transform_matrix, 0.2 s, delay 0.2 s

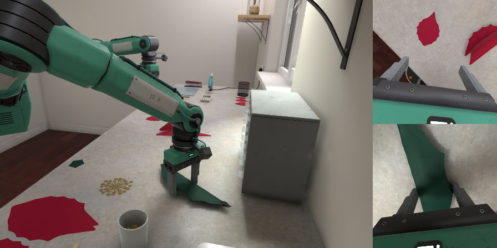R 470 -605 16, 0 0 -100, -99 -16 0, 73. L 640 -40 167, 0 0 -100, 0 -100 0, 110. Camera 141 -1092 422, 53 77 -35, 83 -56 3
right matrix: 0.162 -0.987 0.005 0.470 -0.987 -0.162 0.000 -0.605 0.001 -0.004 -1.000 0.016; gripper: 0.073
left matrix: 1.000 0.001 -0.003 0.640 0.001 -1.000 0.002 -0.040 -0.003 -0.002 -1.000 0.167; gripper: 0.110

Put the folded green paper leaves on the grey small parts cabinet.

right matrix: 0.162 -0.987 0.006 0.471 -0.987 -0.162 0.001 -0.605 0.000 -0.006 -1.000 0.055
left matrix: 1.000 0.002 -0.001 0.640 0.002 -1.000 0.001 -0.040 -0.001 -0.001 -1.000 0.167
